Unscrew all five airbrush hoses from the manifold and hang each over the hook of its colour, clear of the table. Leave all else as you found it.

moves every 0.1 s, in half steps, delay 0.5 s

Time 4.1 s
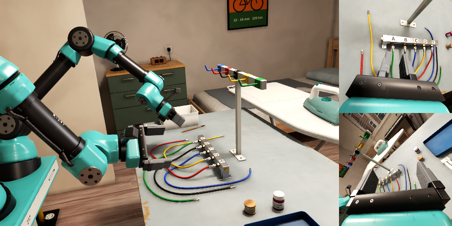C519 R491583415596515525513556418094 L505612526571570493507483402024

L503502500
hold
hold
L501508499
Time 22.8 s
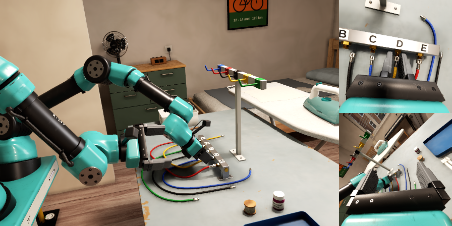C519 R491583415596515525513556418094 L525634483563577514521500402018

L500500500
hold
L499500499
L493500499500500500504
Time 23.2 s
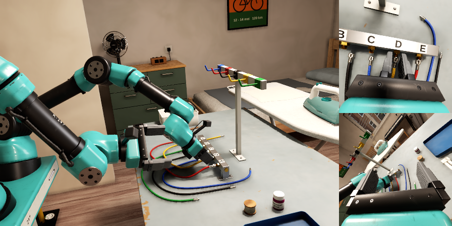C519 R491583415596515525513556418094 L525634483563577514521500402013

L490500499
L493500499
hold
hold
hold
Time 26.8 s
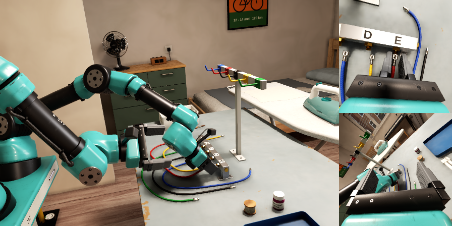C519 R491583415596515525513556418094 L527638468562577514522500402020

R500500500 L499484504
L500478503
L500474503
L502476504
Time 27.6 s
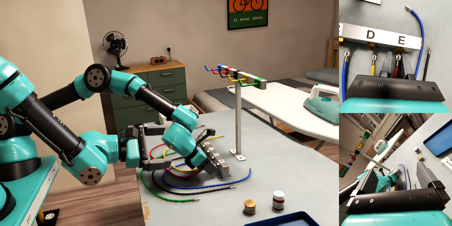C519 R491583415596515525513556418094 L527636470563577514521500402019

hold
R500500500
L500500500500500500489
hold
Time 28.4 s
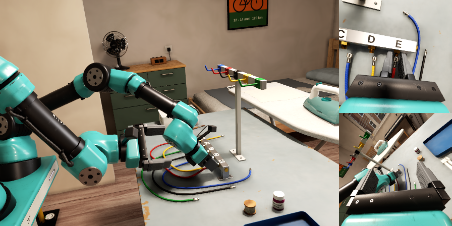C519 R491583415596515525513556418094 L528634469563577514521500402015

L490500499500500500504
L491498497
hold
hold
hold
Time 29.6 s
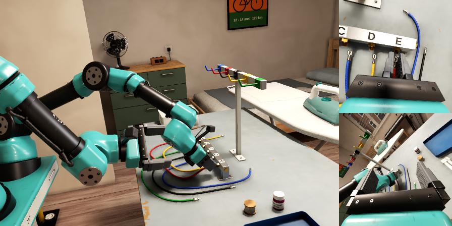C519 R491583415596515525513556418094 L527634469563577514521500402012

L500514500500500500510
L500508500500500500509
hold
hold
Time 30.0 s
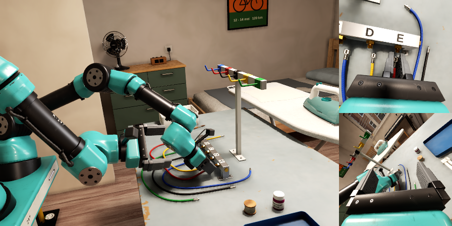C519 R491583415596515525513556418094 L526638469562577514521500402012

L500496500
L497482500500502497500
L493460499
L484434502500504497500
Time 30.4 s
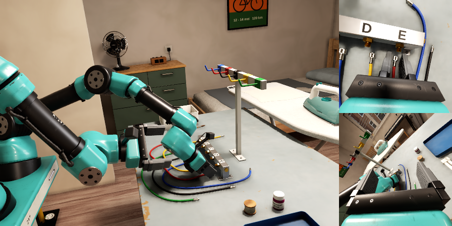C519 R491583415596515525513556418094 L526640469562577514521500402021

L475418509501508496505
L465422520505522491500
L457442526508536488510
L452464534510542490500
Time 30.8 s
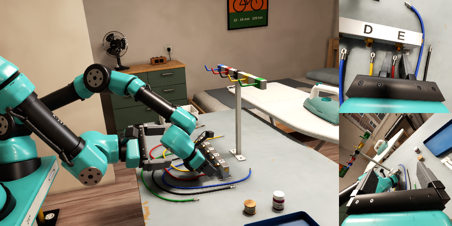C519 R491583415596515525513556418094 L525636468564576513520500402021

L446480540510544493505
L437494547508544497500
L431502553508544500505
L426508559507546501500
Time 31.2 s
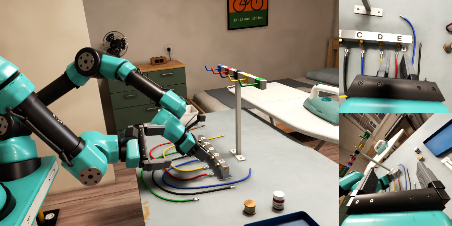C519 R491583415596515525513556418094 L518620472570571505504502400033

L423510559504544501500
L428510553503540503500
L437510547502536504500
L435514549502536507500
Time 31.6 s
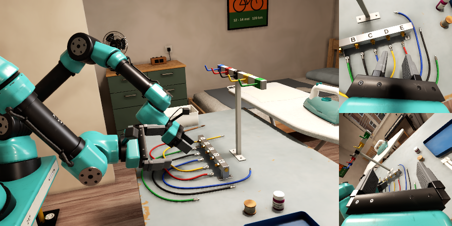C519 R491583415596515525513556418094 L504618482571569485471509405043

L430518552503540508500
L428526553503542511500
L434536548502540513500
L446540537502536513500
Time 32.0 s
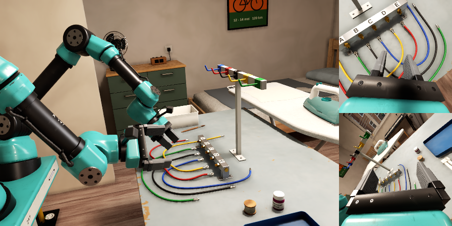C519 R491583415596515525513556418094 L489619494562571466443511419043

L464536527502526513500
L478526515502516507500
L490512507500508503500
L499504501
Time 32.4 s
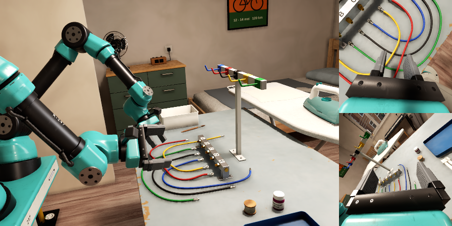C519 R491583415596515525513556418094 L473624505544575451420507440043

hold
hold
L500502500501498501480
L500506500501494501500
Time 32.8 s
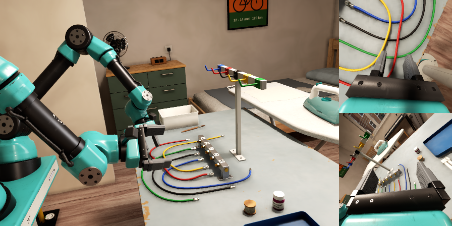C519 R491583415596515525513556418094 L468630509532578446412503452043

L501512499499490501500
L500518497500488503500
L499526499500486503500
L499532499500486503500
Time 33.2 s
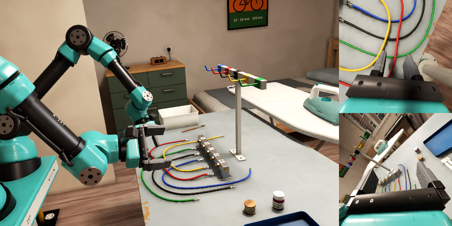C519 R491583415596515525513556418094 L468630509532578446413502451043

L500532500
L500530500500496500500
L500522500
L500514500
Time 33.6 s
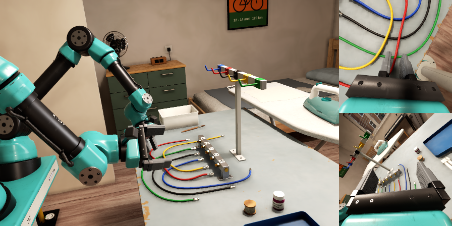C519 R491583415596515525513556418094 L468634508535579449417501444023

hold
hold
hold
L500504500500502500477
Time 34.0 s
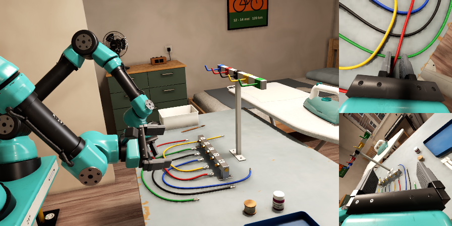C519 R491583415596515525513556418094 L468640508537579451420500440023

hold
hold
hold
hold
hold
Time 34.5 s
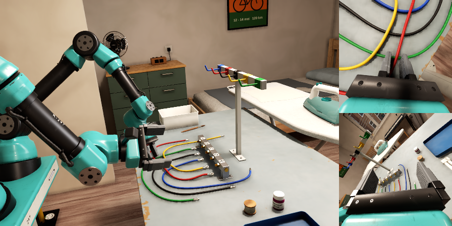C519 R491583415596515525513556418094 L467641508537579450420500440021

hold
hold
hold
hold
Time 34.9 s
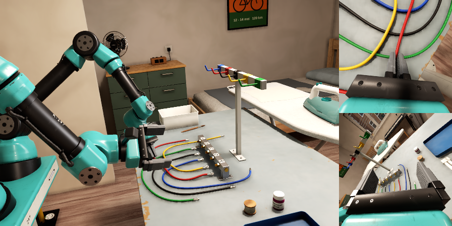C519 R491583415596515525513556418094 L467641508536579450420500441006

R499504518501492501497 L507488501500500497500
R499510540501482501500 L511468502500500494500
R495516564502472504492 L516444504501500490500
R493520581500462506486 L520424505501502487500
R490524595497456509500 L527406506500504486500
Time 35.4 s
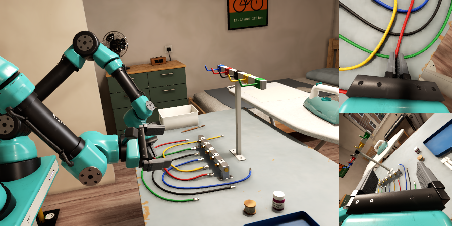C519 R491583415596515525513556418094 L467641508536579450420500441006

R491524601495454509492 L531392507498504484500
R491526604490454507500 L536386509499504483500
R489526602489456506492 L537386510499506483500
R489528605486456506500 L540386513499504483500
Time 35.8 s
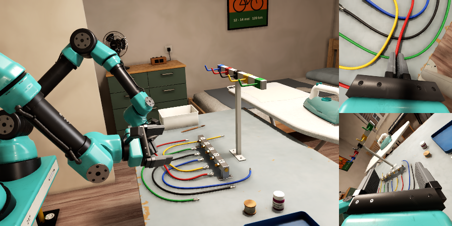C519 R490585426590516540525557422080 L470632509541577451420505441006

R488528604482456505492 L543388513501504484500
R489528602476458502500 L546392513504502484500
R489530602473460499491 L547390514502502483500
R489530605472464498500 L547392514501502484500
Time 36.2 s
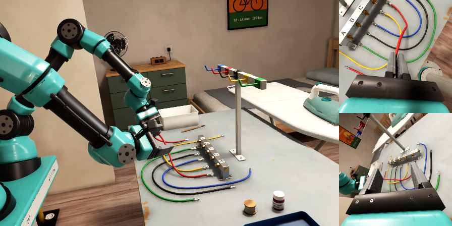C519 R488591448570524567547556431065 L477609511548571449419514444006

R489530605472466495500 L550394517502500486500
R491530606469468493500 L554396521505498486500
R491532604469470490500 L560398526505496486500
R492536599468474487500 L566406535504492484500
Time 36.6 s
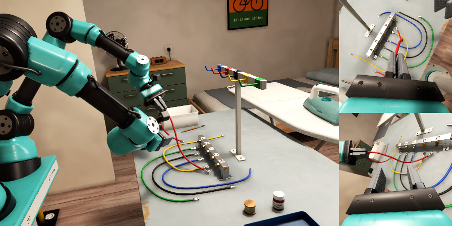C519 R485597471545536582567547442049 L487584513555566449419525446006

R493544592468478487500 L568416539502490486500
R493552587470480485500 L564430540502490486500
R494562579471480484500 L559444539500490486500
R495568567474484487500 L543464530500492489500
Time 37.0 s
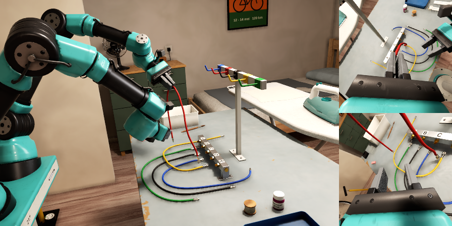C519 R483604494526553581582532453044 L498561518561561450423535447006

R496572560476488488500 L530478520500496492500
R499560542483492489500 L514486508500498494500
R498544526488494492500
R499522510
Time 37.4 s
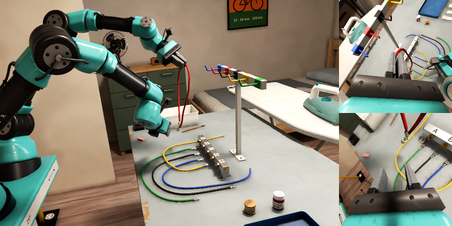C519 R481615514518568571592513463044 L513543526571555456430543443006

hold
R499502499500500500500 L500500500
hold
hold
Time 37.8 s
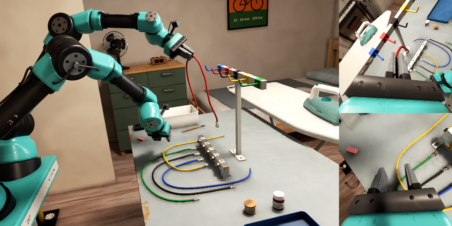C519 R481628526519577561596500471044 L518539530575552458434547441006

R501500499
hold
hold
hold
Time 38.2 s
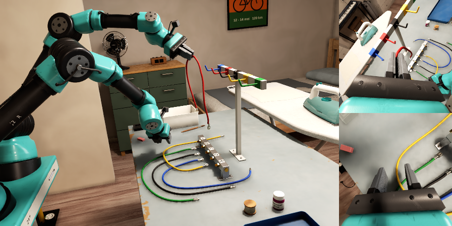C519 R480630527519578560596499472044 L518539530575551458434547441006

hold
hold
hold
hold
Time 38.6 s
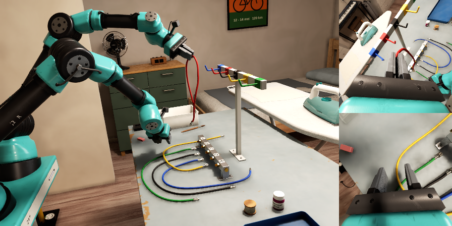C519 R480630526519578560596499472044 L518539530575552458434547441006

hold
hold
hold
hold
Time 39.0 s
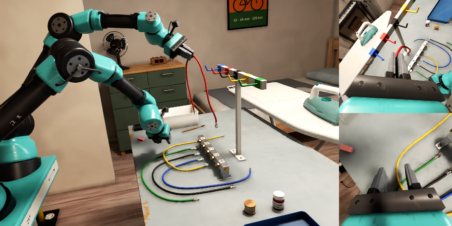C519 R480630526519578560596499472044 L518539530575552458434547441006

hold
hold
hold
hold
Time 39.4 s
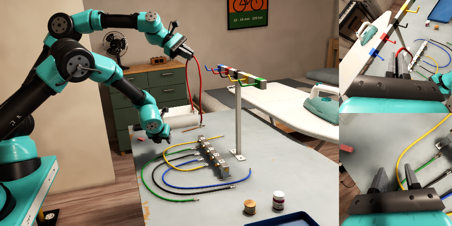C519 R480630526519578560596499472044 L518539530575552458434547441006

hold
R500506500500502500478 L508502494
R500514497499504501500 L521504487
R500526497497506503500 L535506475500502497500
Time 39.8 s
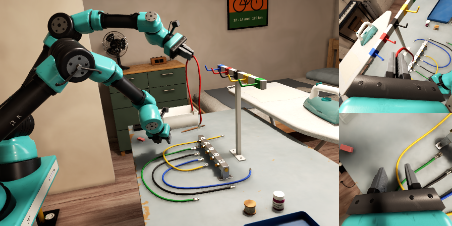C519 R480630526519578560596499472044 L518539530575552458434547441006

R500536497499508501500 L544504470498502493500
R500540497499506501500 L554506474500500492500
R500538497 L562506484500498492500
R500530500500502500500 L566508496498496490500
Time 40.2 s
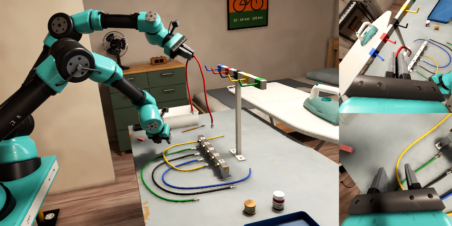C519 R480631526519578560596499471040 L520539529575552458434547441006

R500518500500502500478 L562510506500494489500
R500506500500500500500 L547524511
L533540509499496499500
R500504500 L517540505499498501500
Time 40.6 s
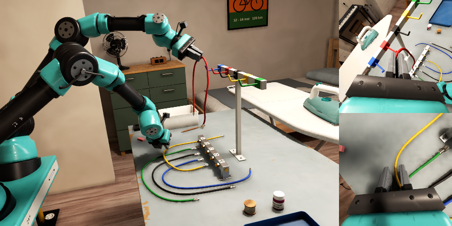C519 R480639526521579558594500467022 L530540523576548457436549441006

L507528501500500503512
L503516500
hold
hold
